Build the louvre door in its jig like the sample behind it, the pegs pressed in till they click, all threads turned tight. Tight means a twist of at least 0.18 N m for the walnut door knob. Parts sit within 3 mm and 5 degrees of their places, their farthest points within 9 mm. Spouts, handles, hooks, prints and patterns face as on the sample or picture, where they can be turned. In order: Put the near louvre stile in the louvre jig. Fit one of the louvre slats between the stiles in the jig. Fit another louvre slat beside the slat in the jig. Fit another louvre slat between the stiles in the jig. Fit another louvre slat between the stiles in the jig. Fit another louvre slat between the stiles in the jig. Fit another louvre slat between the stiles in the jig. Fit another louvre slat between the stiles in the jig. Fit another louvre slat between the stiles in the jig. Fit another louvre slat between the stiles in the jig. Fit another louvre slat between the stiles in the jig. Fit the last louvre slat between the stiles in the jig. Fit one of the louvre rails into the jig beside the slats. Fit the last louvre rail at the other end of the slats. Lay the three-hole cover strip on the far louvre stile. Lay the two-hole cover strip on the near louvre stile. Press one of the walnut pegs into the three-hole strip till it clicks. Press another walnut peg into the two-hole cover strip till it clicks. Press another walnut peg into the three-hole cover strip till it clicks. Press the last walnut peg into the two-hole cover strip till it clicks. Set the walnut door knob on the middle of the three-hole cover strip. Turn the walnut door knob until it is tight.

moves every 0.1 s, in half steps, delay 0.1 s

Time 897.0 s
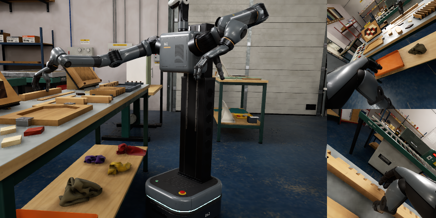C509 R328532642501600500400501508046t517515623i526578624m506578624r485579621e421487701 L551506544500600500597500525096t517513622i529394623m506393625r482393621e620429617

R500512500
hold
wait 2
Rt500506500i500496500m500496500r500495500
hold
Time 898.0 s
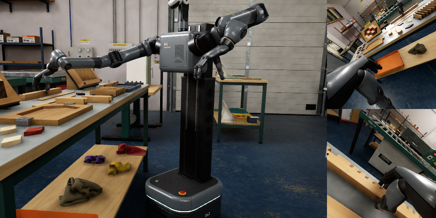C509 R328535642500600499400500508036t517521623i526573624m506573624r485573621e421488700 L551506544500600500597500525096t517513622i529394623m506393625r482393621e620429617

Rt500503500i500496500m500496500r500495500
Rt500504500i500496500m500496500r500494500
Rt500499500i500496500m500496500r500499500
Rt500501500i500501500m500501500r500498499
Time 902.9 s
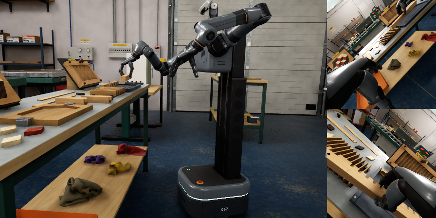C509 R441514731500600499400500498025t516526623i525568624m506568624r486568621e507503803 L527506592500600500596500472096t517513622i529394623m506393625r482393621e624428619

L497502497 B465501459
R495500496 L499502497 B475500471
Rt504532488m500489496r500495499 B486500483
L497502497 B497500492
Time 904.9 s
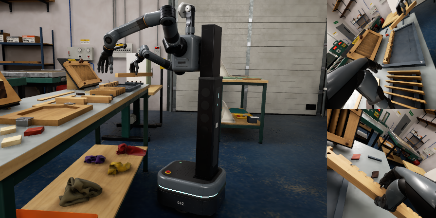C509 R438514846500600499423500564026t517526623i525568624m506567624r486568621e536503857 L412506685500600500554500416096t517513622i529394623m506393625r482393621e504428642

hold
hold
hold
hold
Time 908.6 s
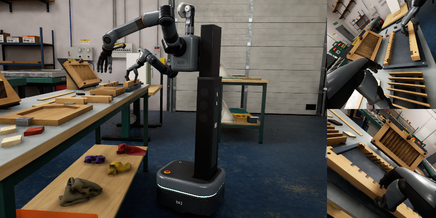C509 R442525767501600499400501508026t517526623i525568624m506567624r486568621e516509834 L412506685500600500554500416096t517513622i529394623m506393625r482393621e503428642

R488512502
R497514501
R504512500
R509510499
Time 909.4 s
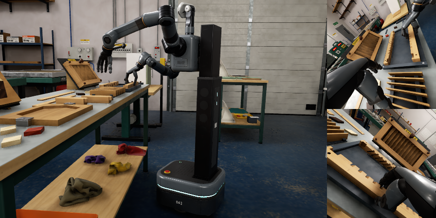C509 R441531767500600499400500506026t517526623i525568624m506567624r486568621e519511835 L412506685500600500554500416096t517513622i529394623m506393625r482393621e503428642

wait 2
Lr501508501
Lr503537497
Lr505563472
Lr504557453
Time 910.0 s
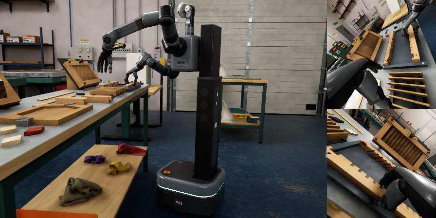C509 R441531767500600499400500506025t517526623i525568624m506567624r486568621e519511835 L412506685500600500554500416096t517513622i529394623m506393625r483404622e503428642

Lr502530450
Lr500507470
Lr500499489
Lr500500496
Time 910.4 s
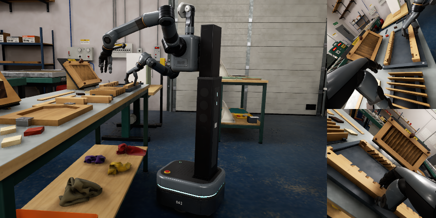C509 R441531767500600499400500506025t517526623i525568624m506567624r486568621e519511835 L412506685500600500554500416096t517513622i529394623m506393625r487460570e503428642

Rt501517496i499490498m500494498r500497499
Rt501500500i500499500m500499500r500499500 Lr500500499
R500498500t500499500i500501500m500501500r500501500
Rt500499500i500502500m500502500r500502500
R502488501t500499500i500502500m500502500r500503500
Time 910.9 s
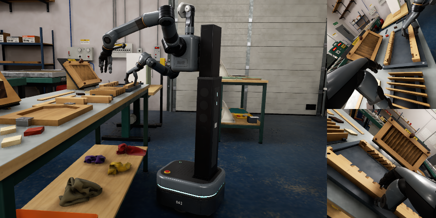C509 R441531767500600499400500506029t517523624i526569625m506568625r486568621e519511835 L412506685500600500554500416096t517513622i529394623m506393625r487460567e503428642

R502470501t500498500i500503500m500503500r500503500
R502454501t500491500i501508500m500509500r499508500
R501446503t500489500i501511500m500512500r499511500e480478502
R507450525t500491500i501508500m500509500r499509500e492482514
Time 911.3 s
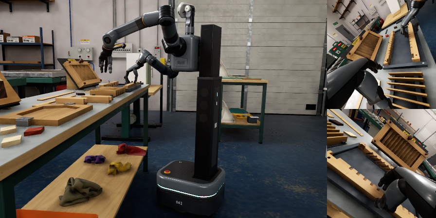C509 R441525767500600499400500506036t517521624i526573625m506572625r485573621e517510834 L412506685500600500554500416096t517513622i529394623m506393625r487460567e503428642

R516462554t500496500m500504500e519492534
R525476580500498500500
R530486595
R533492603501496498500
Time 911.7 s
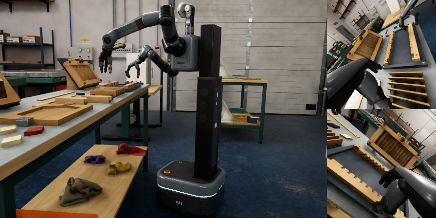C509 R444517777500600499400500505052t517512624i527581625m506581625r484581621e520507841 L412506685500600500554500416096t517513622i529394623m506393625r487460567e503428642

R534492601
R536492601
R537492600500498500500
R539492598500496500500
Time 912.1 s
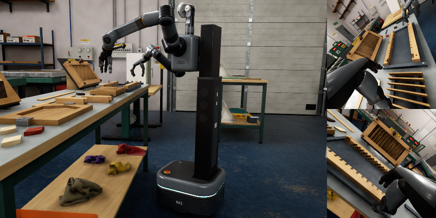C509 R451515800500600499400500503052t517512624i527581625m506581625r484581621e536508854 L412506685500600500554500416096t517513622i529394623m506393625r487460567e503428642

R542492602500496500500
R544492598501496498500
R546492597503496499500
R548490593502496501500
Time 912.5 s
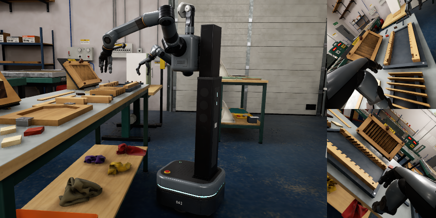C509 R460513821500600499400500500052t517512624i527581625m506581625r484581621e555506862 L412506685500600500554500416096t517513622i529394623m506393625r487460567e503428642

R552490595500496500500
R554492594
R558492591500498500500
R560490590501496498500
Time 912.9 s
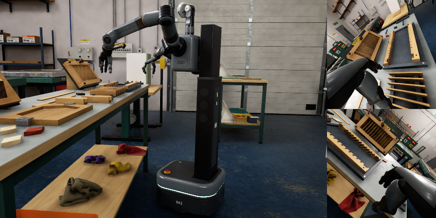C509 R471512841500600499400500497052t517512624i527581625m506581625r484581621e575502864 L412506685500600500554500416096t517513622i529394623m506393625r487460567e503428642

R562490586
R564488585500498500500
R567488584
R570486581e541508478
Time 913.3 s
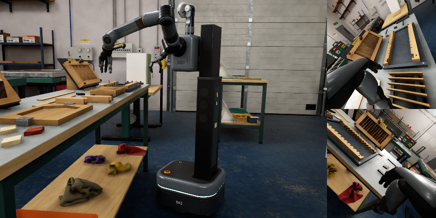C509 R485509860499600499400499495052t517512624i527581625m506581625r484581621e590500861 L412506685500600500554500416096t517513622i529394623m506393625r487460567e503428642

R573486580501500498500
R573488575
R575492574
R575496570
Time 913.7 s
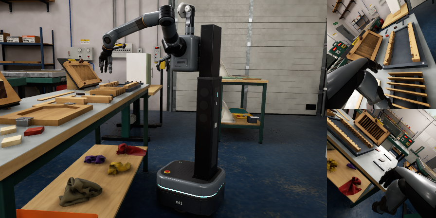C509 R501507878499600500400499494052t517512624i527581625m506581625r484581621e598502856 L412506685500600500554500416096t517513622i529394623m506393625r487460567e504429642

R575498565
R565500557501502498500
R554500546
R540500534500502500500
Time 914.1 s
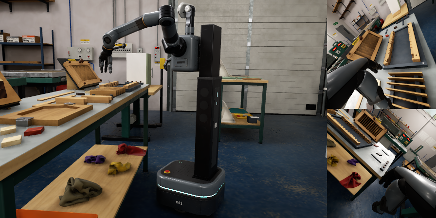C509 R517506892500600500400500495052t517512624i527581625m506581625r484581621e603502852 L412506685500600500554500416096t517513622i529394623m506393625r487460567e504429642

R528500522
R516500513
hold
hold
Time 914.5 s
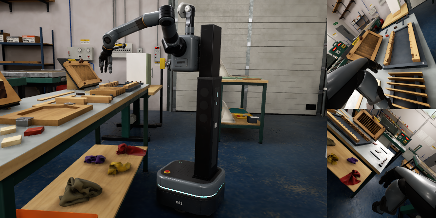C509 R523506898499600500400499496052t517512624i527581625m506581625r484581621e605502851 L412506685500600500554500416096t517513622i529394623m506393625r487460567e504429642

hold
hold
L500500504498502499500
L501498509496506498500
L499498517494510498500e485494505
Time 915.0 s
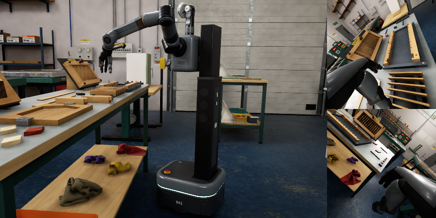C509 R523506898500600500400500496052t517512624i527581625m506581625r484581621e605502851 L412506685500600500554500416096t517513622i529394623m506393625r487460567e503429642

L497496523493514497500e478492506
R499500502 L499496530491518496500e473494508
L500496537489520495500e468496509
L504498543487522495500e464500509
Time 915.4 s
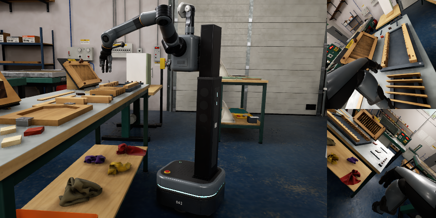C509 R523506898500600500400500496052t517512624i527581625m506581625r484581621e605502851 L412505690502600494544494411096t517513622i529394623m506393625r487460567e499427644

L504498547487526495500e461502510
L506500552489528495500e459506511
L509500556490530494500e458512508
L511500557490530494500e456516508
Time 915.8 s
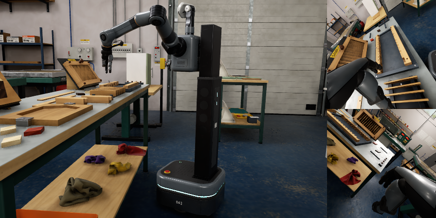C509 R523506898500600500400500496052t517512624i527581625m506581625r484581621e605502851 L413505700504599484526484405096t517513622i529394623m506393625r487460567e490428646

L512498555492528494500e458522507
L514496551493526495500e461528506
L515494547495526496500e464534503
L516492541497524497500
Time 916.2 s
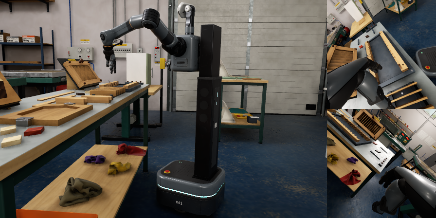C509 R523506898500600500400500496052t517512624i527581625m506581625r484581621e605502851 L416504711504597477504476403096t517513622i529394623m506393625r487460567e481433647

L513488531499520497500
L510482524500516500500e483542495
L507480514502512501500e489548491
L506482500502508501500e494548489
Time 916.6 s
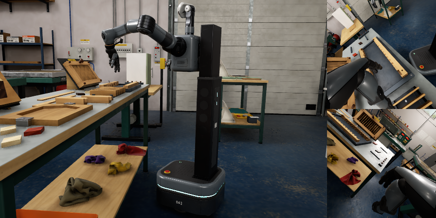C509 R523506898500600500400500496052t517512624i527581625m506581625r484581621e605502851 L418502719501597475489475404096t517513622i529394623m506393625r487460567e475441647

L503478493504504502500e502546486
L501478483e506542485
L499478476501500503500e511540485
L499478471501498503500e512530488
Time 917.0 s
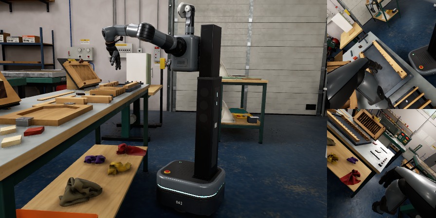C509 R523506898500600500400500496052t517512624i527581625m506581625r484581621e605502851 L419498717500597477485477404096t517513622i529394623m506393625r487460567e475451644

L498480469501496503500e517528485
L498482469501494503500e513522490
L500486470499494502500e515520489
L500490474499496502500e512514492
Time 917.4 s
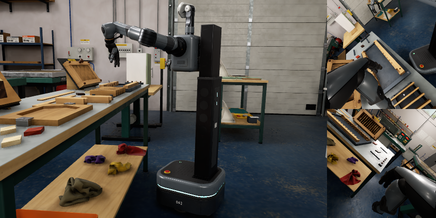C509 R523506898500600500400500496052t517512624i527581625m506581625r484581621e605502851 L419493711498598478489478403096t517513622i529394623m506393625r487460567e478458641

L499492480499496502500e509508495
L499494487e509504495
L500496494
hold
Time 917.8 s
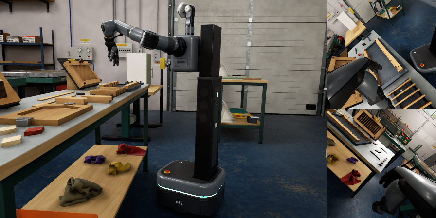C509 R523506898500600500400500496052t517512624i527581625m506581625r484581621e605502851 L419491706498597478492478403096t517513622i529394623m506393625r487460567e481461640

hold
hold
L500518500t500497501i500502501m500503500
L500538500t500492502i499508501m500508500
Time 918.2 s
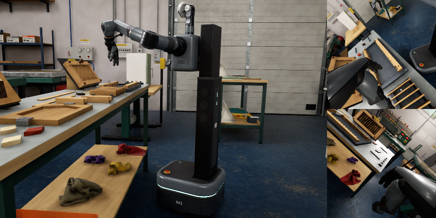C509 R523506898500600500400500496052t517512624i527581625m506581625r484581621e605502851 L419491706498597477492477403096t517513622i529394623m506393625r487460567e481461640

L500562500t500488502i499511501m500512500
L498580499t500490501i499511500m500512500
L498586499t500488500i499511500m500512500e511518494
L500584500500498500500t500490500i499512500m500512500e508512497
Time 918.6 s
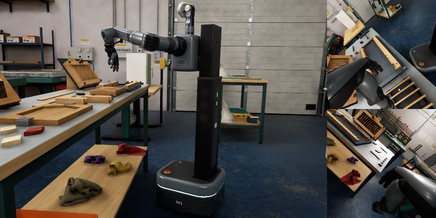C509 R523506898500600500400500496052t517512624i527581625m506581625r484581621e605502851 L419504706498597477492477403081t517502624i528405625m506404625r487460567e482464639

L500568500t500490500i499512500m500512500e505508498
L502554501t500489500i499512500m500512500e502510501
L499538502t500490500i499512500m500512500e500504500
L500526500t500491500i499512500m500512500
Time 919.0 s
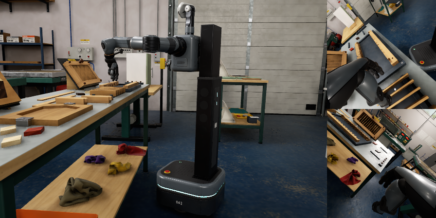C509 R523506898500600500400500496052t517512624i527581625m506581625r484581621e605502851 L419519706499597477493477403055t517490624i527419625m506419625r487460567e483467638

L500512500t500491500i499512500m500512500
Lt500490500i499511500m500512500
Lt500490500i499506500m500505500
Lt500492500i500502500m500502500
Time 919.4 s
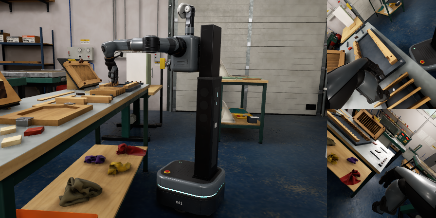C509 R523506898500600500400500496052t517512624i527581625m506581625r484581621e605503852 L419523706499597477493477403029t517479624i525434625m506433625r487460567e483467638

Lt501489497i499507498m500507498r500500499
Lt500498500i500501500m500502500r500500499
Lt500495499i500503499m500502499
Lt501483495i499508498m500506497r500500498
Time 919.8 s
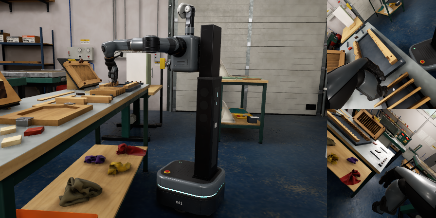C509 R523506898500600500400500496052t517512624i527581625m506581625r484581621e605503852 L419523706498597477493477403012t518468623i525440624m506440624r487460566e483467638

Lt499500500i500499500m500499500r500500501
Lt500494498i500502499m500503499r500500499
Lt499509503i501494502m500496502r500500501
Lr500500501
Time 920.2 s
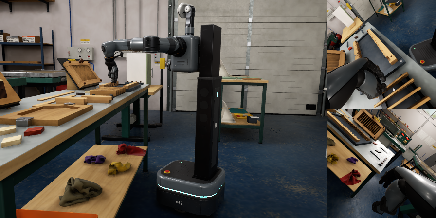C509 R523506898500600500400500496052t517512624i527581625m506581625r484581621e605503852 L419523706498597477493477403006t517463622i525441624m506440623r487460566e483467638

hold
L500502500
L504516500
L507528499
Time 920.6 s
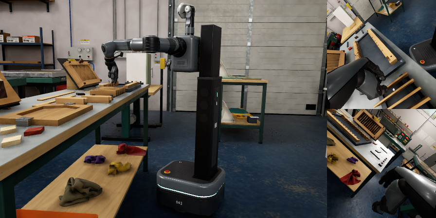C509 R523506898500600500400500496052t517512624i527581625m506581625r484581621e605503852 L419523706499597477493477403013t517468624i525438625m506438624r487460567e483467638

L507536499
L507534499
L504528500
L502520501
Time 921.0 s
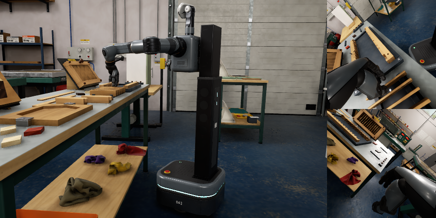C509 R523506898500600500400500496052t517512624i527581625m506581625r484581621e605503852 L420530705499597477493477403014t517468624i525438625m506438624r487460567e484469638

L500510500
hold
hold
L500500500t500496500i500504500m500502501
